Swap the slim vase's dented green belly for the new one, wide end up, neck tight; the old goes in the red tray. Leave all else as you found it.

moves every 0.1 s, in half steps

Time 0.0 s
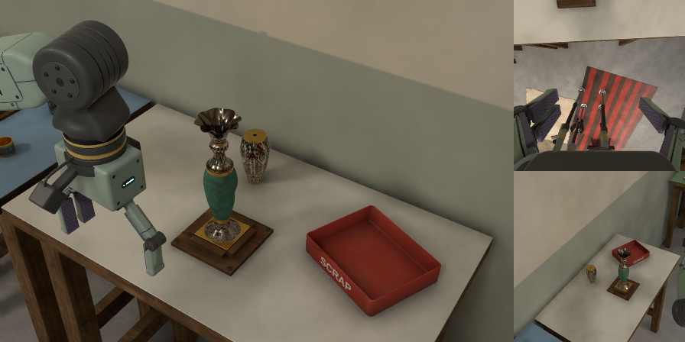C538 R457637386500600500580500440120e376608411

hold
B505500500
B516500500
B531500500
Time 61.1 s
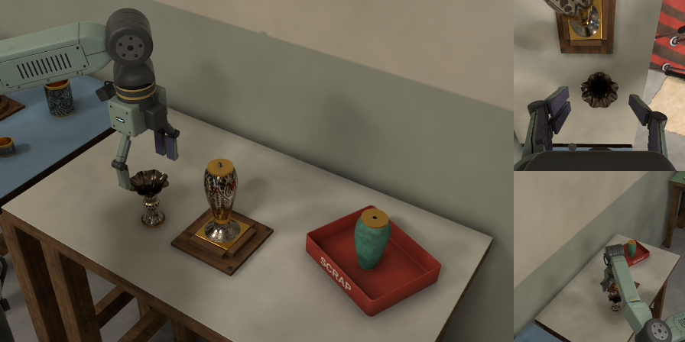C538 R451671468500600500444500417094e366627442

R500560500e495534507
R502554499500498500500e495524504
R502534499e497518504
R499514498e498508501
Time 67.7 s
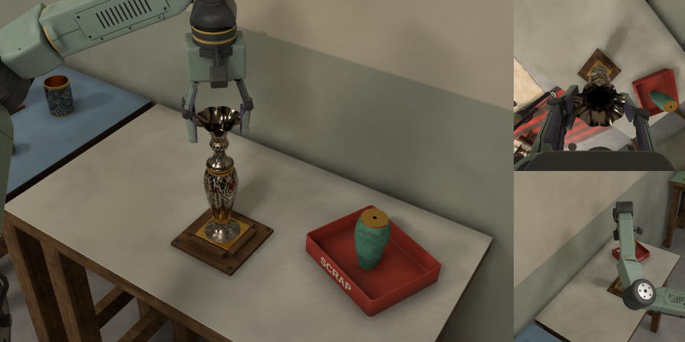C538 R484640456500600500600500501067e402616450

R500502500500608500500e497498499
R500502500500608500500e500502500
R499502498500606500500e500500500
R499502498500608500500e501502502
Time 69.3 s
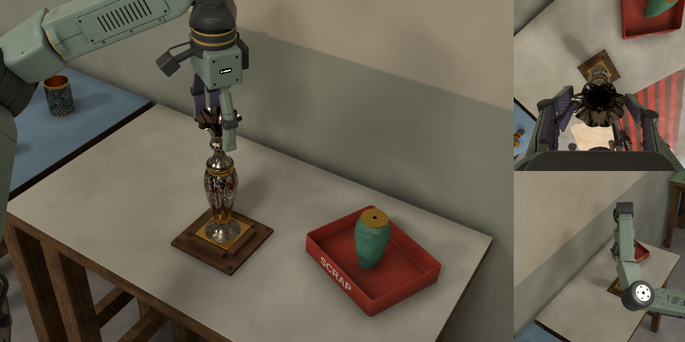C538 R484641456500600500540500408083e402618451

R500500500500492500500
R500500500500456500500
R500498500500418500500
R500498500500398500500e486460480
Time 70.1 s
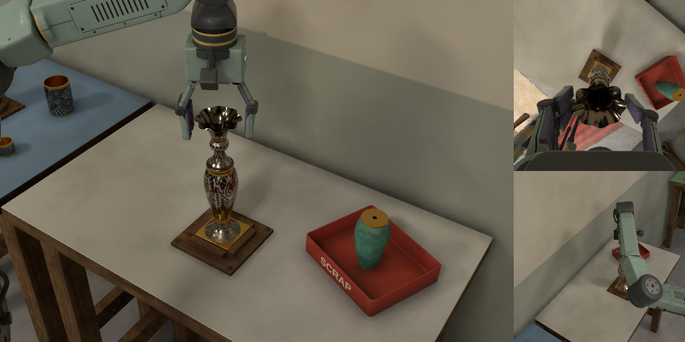C538 R484641456500600500600500504082e399608445

R500498500500394500500e498494496
R500500500500394500500e499494498
R500502500500392500500e501504502
R500500500500394500500e498504501
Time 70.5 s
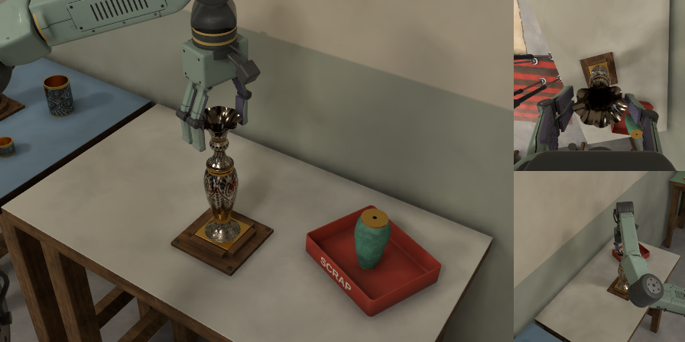C538 R484641456500600500568500573082e399607445

R501500502500396500500e501504502
R500498500500394500500e502504504
R500500500500392500500e500500500
R500500500500394500500e499498498
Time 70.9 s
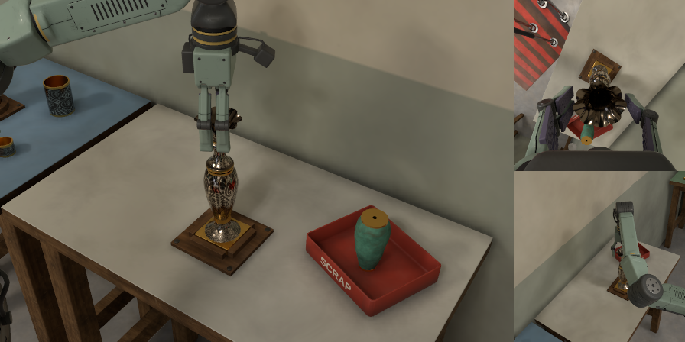C538 R484641456500600500496500600082e399608445

R500500500500394500500e498494496
R500500500500394500500e501502502
R500500500500394500500e501502502
R500500500500396500500e501504502
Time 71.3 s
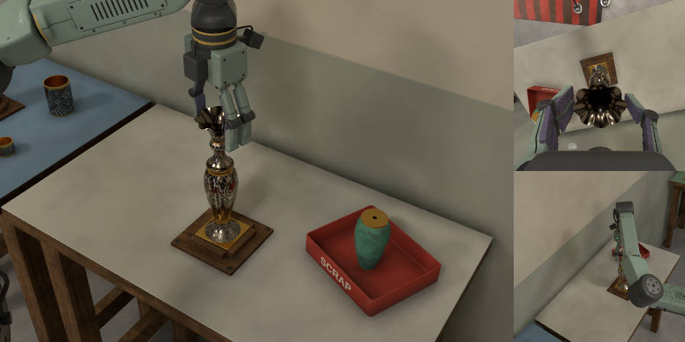C538 R484641456500600500427500568082e399608445

R500500500500396500500e498496496
R500500500500394500500e499498498
R500500500500394500500e501502502
R500500500500392500500e500500500
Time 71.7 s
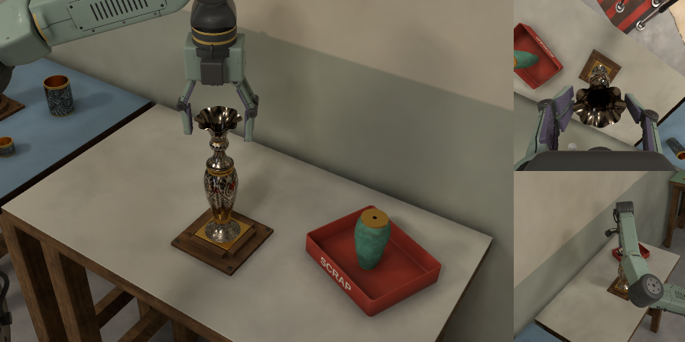C538 R484641456500600500400500497082e399607445

R500500500500396500500e502504504
R500498500500394500500e499496498
R500500500500394500500e500498500
R500500500500392500500e499490494
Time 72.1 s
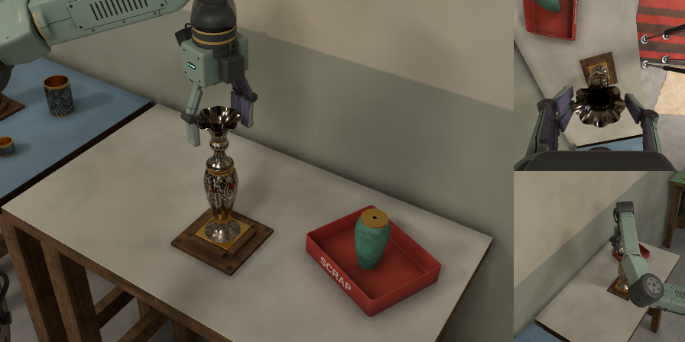C538 R484641456500600500432500427082e399607445

R500500500500400500500
R500500500500438500500
hold
R500500500
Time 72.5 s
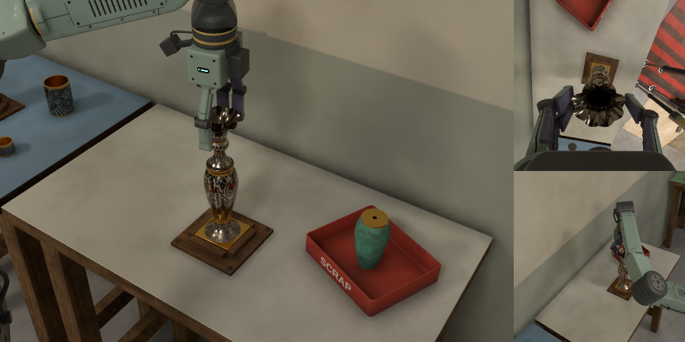C538 R484641456500600500464500407082e398603442

hold
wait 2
R500500500500500500460
R500500500500500500460
R500500500500500500460
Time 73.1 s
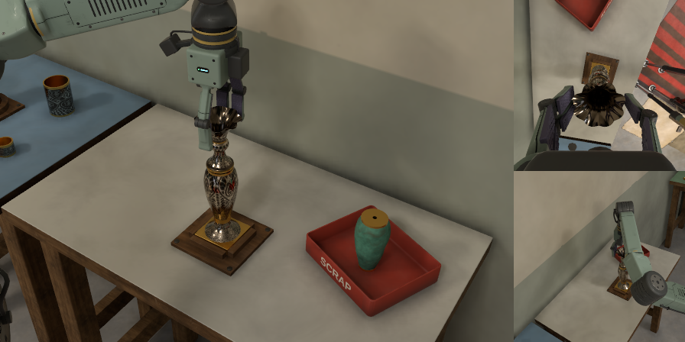C538 R484641456500600500464500407078e398603442

R500500500500500500460
R500500500500500500460
R500500500500500500490
R500500500500500500490
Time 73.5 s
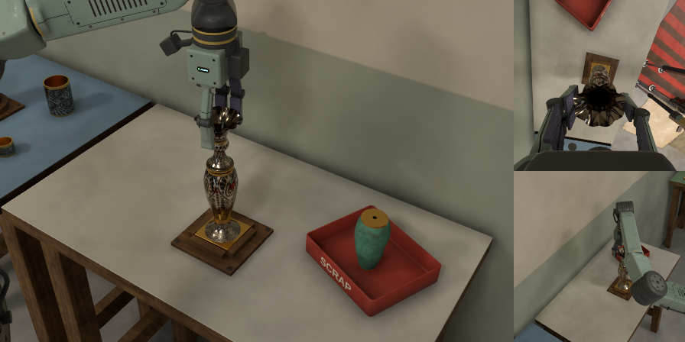C538 R484641456500600500464500407068e398603442

R499500498500500500490
R499500498500524500500
R500500500500566500500
R500500500500594500500
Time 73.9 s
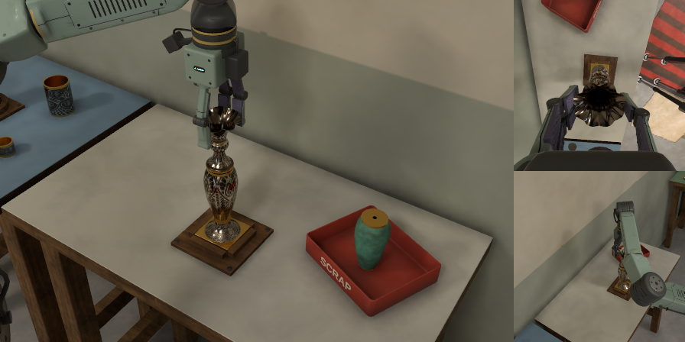C538 R484641456500600500444500417067e398606444

R500500500500606500500e513544527
R500500500500608500500
R500500500500606500500
R500500500500606500500e509526514
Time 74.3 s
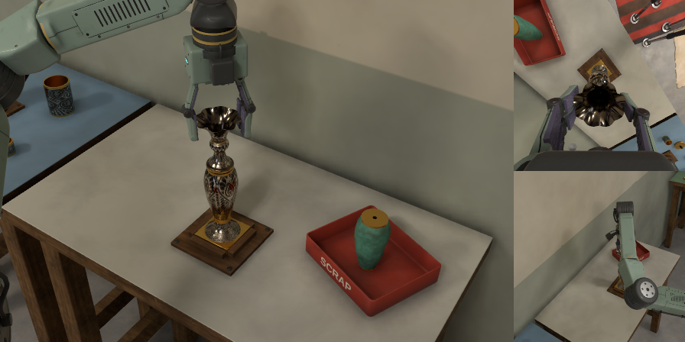C538 R484641456500600501402500481067e401614449

R500500500498606501500e505512506
R500500500498608501500e501504502
R500500500500608500500e500500500
R500500500500606500500e500500500
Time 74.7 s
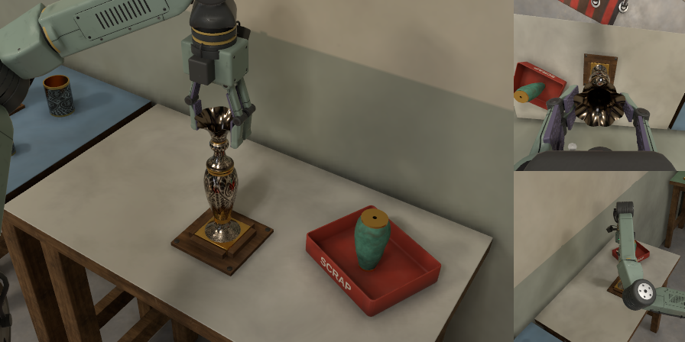C538 R484641456500600500417500556067e401616449

R500500500500608500500e500500500
R500500500500606500500e503500501
R500500500500608500500e503500501
R500500500500608500500e503500501
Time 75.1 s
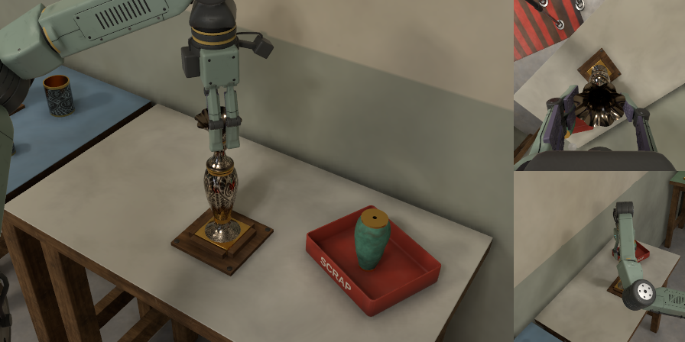C538 R484641456500600500482500598067e401616450

R500500500500606500500e502498499
R500500500500606500500e500500500
R500500500500608500500e500500500
R500502500500608500500e503500501
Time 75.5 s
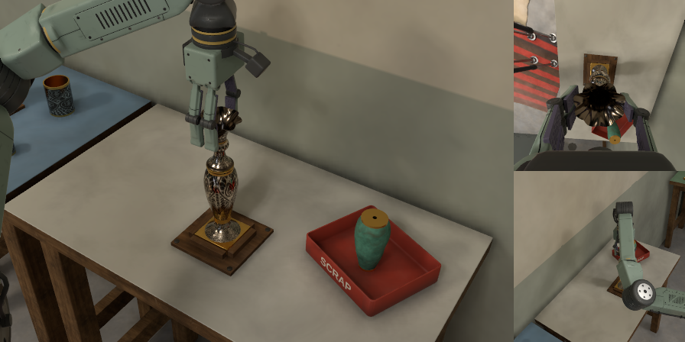C538 R484641456500600500557500582067e401616450

R500502500500608500500e500500500
R500502500500606500500e498492496
R500502500500606500500e500500500
R500502500500608500500e499498498
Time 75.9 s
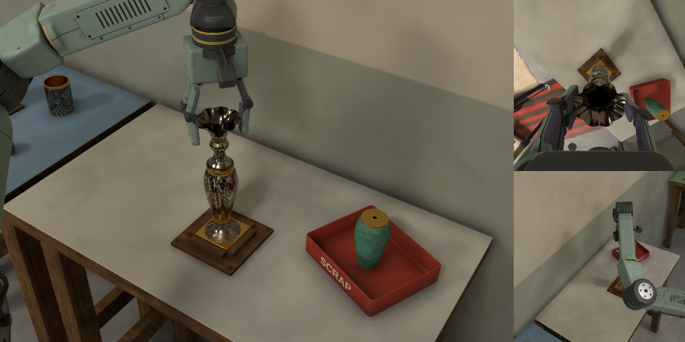C538 R484641456500600500596500527067e401616449

R500502500500608500500e501504502
R499502498502608499500e497498499
R500502500502606499500e501502502
R500502500500608500500e502506504
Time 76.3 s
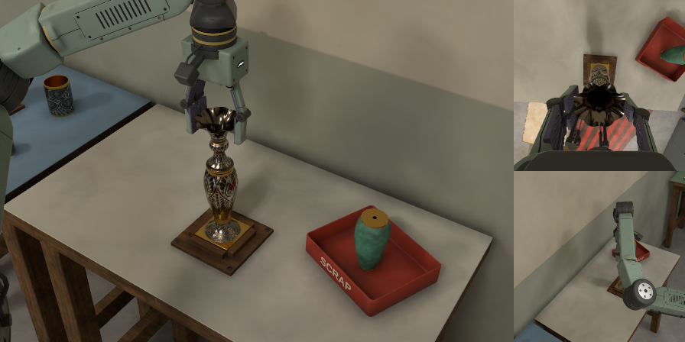C538 R484641456500600500581500441067e402616450

R500502500500606500500e501504502
R500502500500584500500
R500502500500542500500
hold
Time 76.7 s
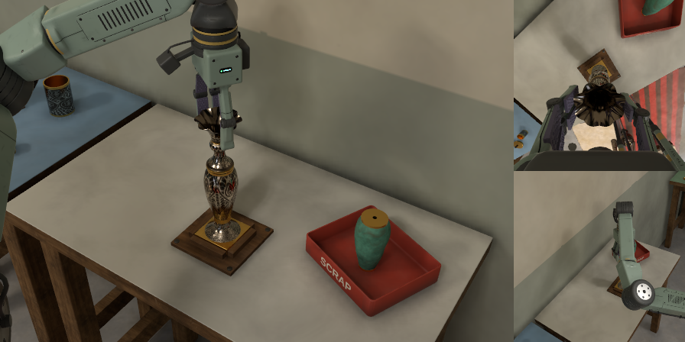C538 R484641456500600500537500407067e402617450

hold
R500502500500500500515
hold
hold
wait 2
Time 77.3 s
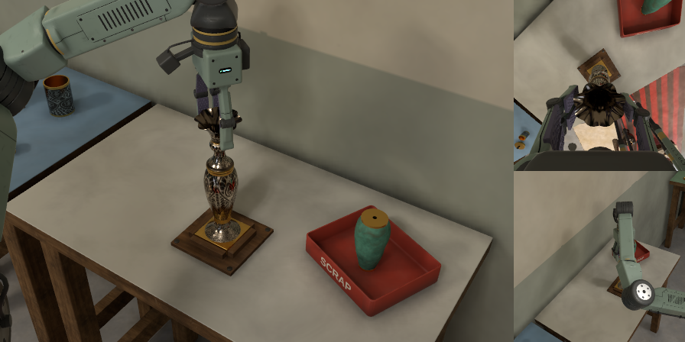C538 R484641456499600500535500407070e402617450

hold
hold
hold
R499498498500492500500
